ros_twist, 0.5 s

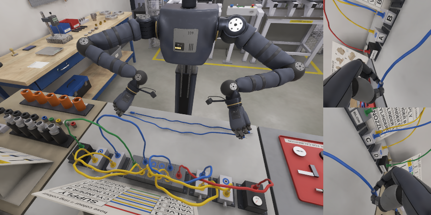R 447 -280 87, -3 -52 -85, 100 -9 2, 2, tips 14 35 124, 17 58 125, 6 45 63, -10 42 56, -22 42 51. L 454 318 80, 4 52 -85, -100 3 -3, 2, tips 16 -34 124, 16 -57 126, 6 -45 63, -11 -43 56, -22 -42 51. Base. Camera 940 94 674, -69 -20 -70, -24 97 -4

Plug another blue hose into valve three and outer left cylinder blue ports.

right_twist: {linear: {x: 0.049, y: 0.023, z: 0.028}, angular: {x: 0.65, y: 0.13, z: -0.02}}
right_gripper: {position: 0.000}
right_thumb: {thumb_x: 0.001, thumb_y: 0.001, thumb_z: 0.000}
right_index: {index_x: -0.001, index_y: 0.000, index_z: -0.001}
right_middle: {middle_x: 0.000, middle_y: 0.000, middle_z: 0.000}
right_ring: {ring_x: 0.001, ring_y: 0.003, ring_z: -0.003}
right_little: {little_x: 0.000, little_y: 0.000, little_z: 0.000}
left_twist: {linear: {x: 0.049, y: -0.008, z: 0.027}, angular: {x: -0.65, y: 0.21, z: -0.01}}
left_gripper: {position: 0.000}
left_thumb: {thumb_x: -0.002, thumb_y: -0.001, thumb_z: 0.000}
left_index: {index_x: 0.000, index_y: 0.000, index_z: 0.000}
left_middle: {middle_x: 0.000, middle_y: 0.000, middle_z: 0.000}
left_ring: {ring_x: 0.000, ring_y: 0.000, ring_z: 0.000}
left_little: {little_x: 0.000, little_y: 0.000, little_z: 0.000}
cmd_vel: {linear: {x: 0.000, y: 0.000}, angular: {z: 0.000}}
